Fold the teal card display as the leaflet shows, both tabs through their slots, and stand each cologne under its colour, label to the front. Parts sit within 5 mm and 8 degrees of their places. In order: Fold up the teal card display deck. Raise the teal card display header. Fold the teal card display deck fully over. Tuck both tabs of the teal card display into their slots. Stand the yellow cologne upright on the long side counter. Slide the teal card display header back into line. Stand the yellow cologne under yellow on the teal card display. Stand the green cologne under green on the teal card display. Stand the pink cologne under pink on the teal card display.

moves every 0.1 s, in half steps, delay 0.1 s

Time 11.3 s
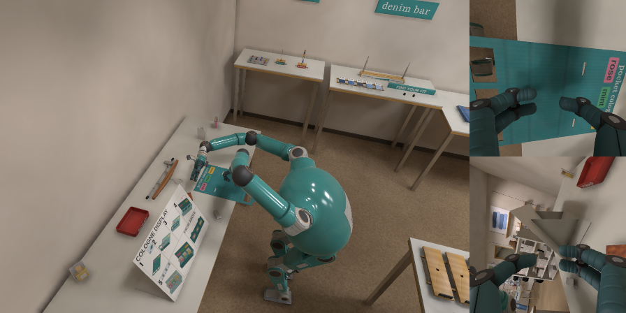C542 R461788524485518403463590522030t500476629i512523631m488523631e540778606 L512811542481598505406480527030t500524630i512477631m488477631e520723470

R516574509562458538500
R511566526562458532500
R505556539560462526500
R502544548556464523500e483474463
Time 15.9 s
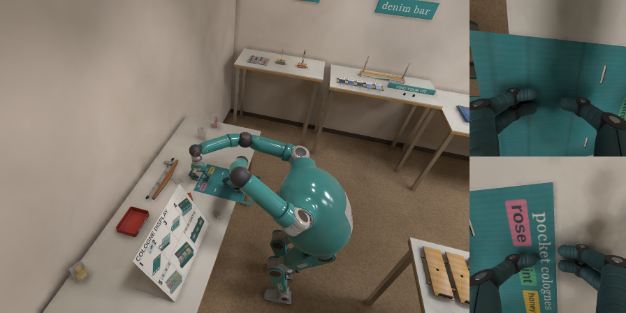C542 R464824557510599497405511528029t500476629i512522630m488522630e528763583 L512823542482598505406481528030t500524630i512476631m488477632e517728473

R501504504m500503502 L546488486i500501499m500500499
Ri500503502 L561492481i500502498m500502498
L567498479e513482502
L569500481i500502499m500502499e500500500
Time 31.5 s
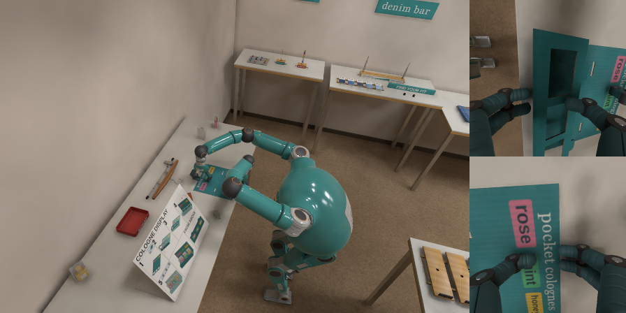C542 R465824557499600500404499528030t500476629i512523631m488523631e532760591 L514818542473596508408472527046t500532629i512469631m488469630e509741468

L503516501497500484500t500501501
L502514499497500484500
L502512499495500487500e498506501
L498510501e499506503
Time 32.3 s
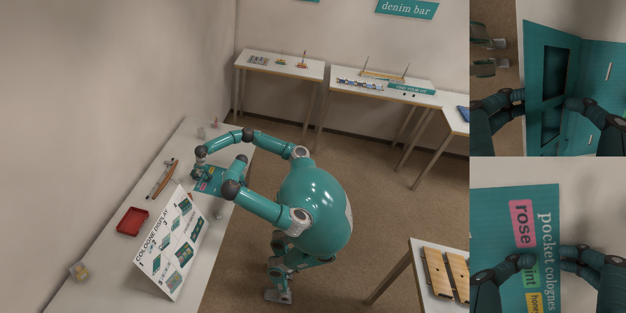C542 R465824557499600500404499528030t500476629i512523631m488523631e532760591 L514822542486599504405486528046t500532630i512469631m488469630e507746468

hold
L496502501
Lt500500501
Li500502500
hold
R500508500499500498500 Lt500501501m500502500
R496506501497500486500 L496504501
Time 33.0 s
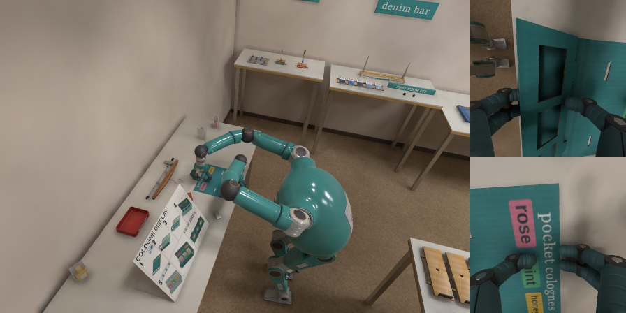C542 R465824557499600500404499528030t500476629i512523631m488523631e532760591 L513823542486599504405486528047t500532630i512468631m488468630e507746468

R492506503494500477500 L496506501
R498504501494500483500 Lt500500501i500503499m500503500
R508504497497498492500i500501500
R514504497t500501499i500501501
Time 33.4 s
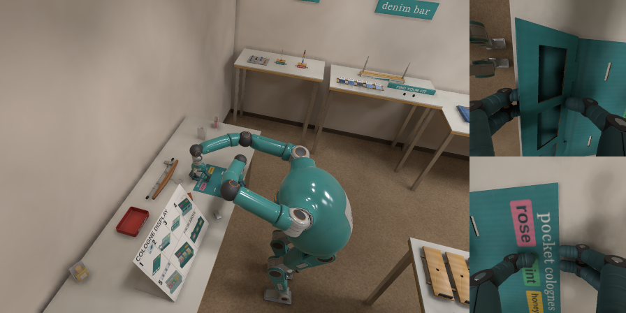C542 R465824557510599497405511528032t500474631i512523630m488523630e529763585 L513823543486599504405486528048t500533630i512468631m488468631e507746469

R516506497t500502498
R511506496 Lt500498501
R509506497t500502499i500496500m500496500 Lm500503500
R508508497i500495499m500495499 Li500504499
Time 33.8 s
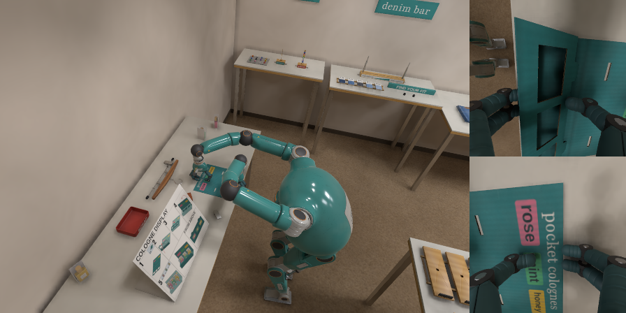C542 R467824557510599497404511528035t500475630i512527631m488527631e530762586 L513823543486599504405486528048t500533631i512468631m488468631e507746469

Ri500494499m500494499 Lm500504500
Ri500493498m500493498 Lt500498501
Ri500492498m500492498
hold
Ri500492498m500491498 Li500505499m500505499
Ri500491498m500491498
R508502497m500491498 L496506499i500506499
R508498497i500491498m500491498 Lm500506499
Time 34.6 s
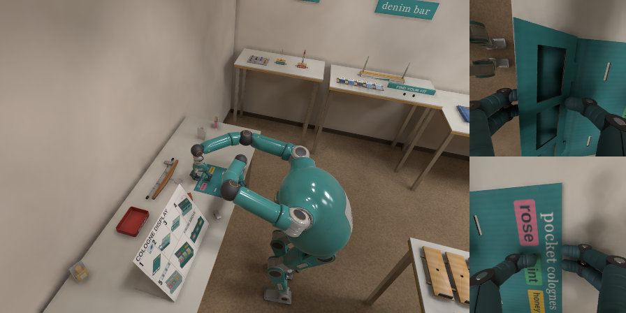C542 R467824557510599497404510528032t500476629i512525631m488525631e530762587 L513823543486599504405486528048t500532631i512467631m488467631e507746469

R508486497i500491497m500491497
R508476497499500498500m500490497 Li500507499
R507466496i500490496
R509460495m500490496 Lm500507499
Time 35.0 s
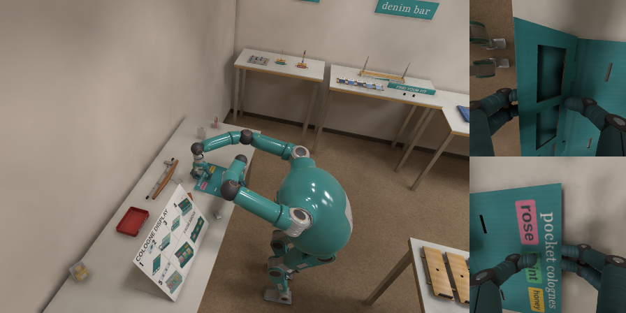C542 R467820557510599497405511528031t500476629i512524632m488524632e530761587 L513823543486599504405486528048t500532631i512467631m488467631e507746468

R513456494 Li500508499
R519450494 Lm500507498
R525448492i500492496 Li500508498m500508498
R530446490499500496500
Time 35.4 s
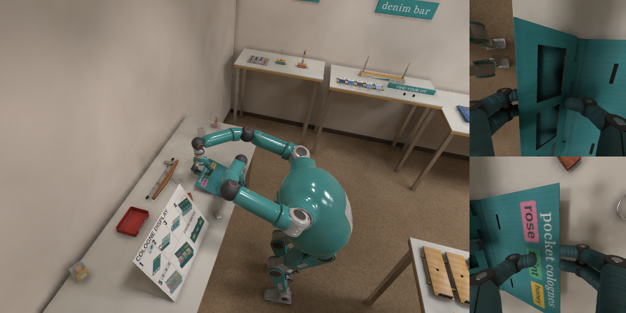C542 R469809557510599497405511528029t500476629i512522630m488522630e531756587 L513823542486599504405486528048t500532631i512468631m488467631e507746468

R534450488500500494500i500493497
R538454487500498494500 Li500508498
R540460486497498492500i500495499m500495499 Lm500508498
R542462488497500492500i500496500 Li500509498
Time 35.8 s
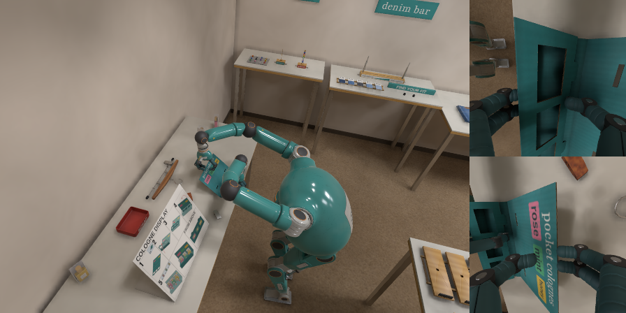C542 R475797555512599496405513528026t500476629i512519628m488519628e534750590 L513823542486599504405485528048t500533631i512468631m488468631e507746468

R542468488499500492500i500498501m500498501 Lm500509498
R542472488499500490500i500499501m500499501e512480511
R540476488496498489500i500500502m500500502e511480509
R539480489496498489500i500501502m500501502e510488509
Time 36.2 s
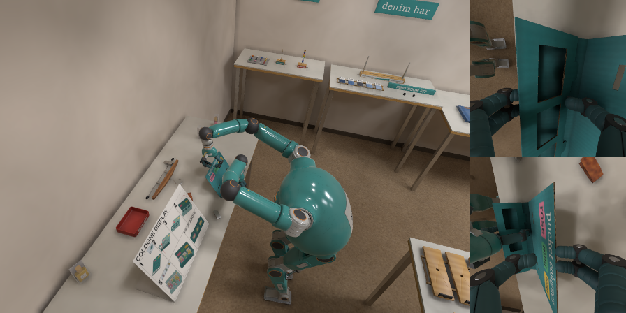C542 R484789552517598495406518528025t500476629i512518628m488518628e536745593 L514823542486599504405485528048t500533631i512468631m488468631e507746468

R537484490497500486500i500502502m500502502 Li500509497
R533488491497500484500i500503502m500503502 Lm500508497
R531490492497500484500i500503502m500504502e504492501
R529494492495500485500i500504502m500504502e507486502 Lt500497500i500508497
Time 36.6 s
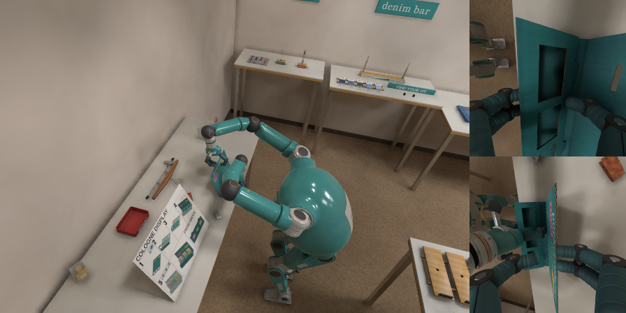C542 R492785550526596492408527527026t500476629i512520629m488520629e538743594 L513823542486599504405485528047t500533631i512469631m488469631e507746469

R527500493495500487500i500504502m500504502e503490501
R523506494498500488500 Lt500496501
R520514495500500494500i500503503m500504503
R514520497i500504503
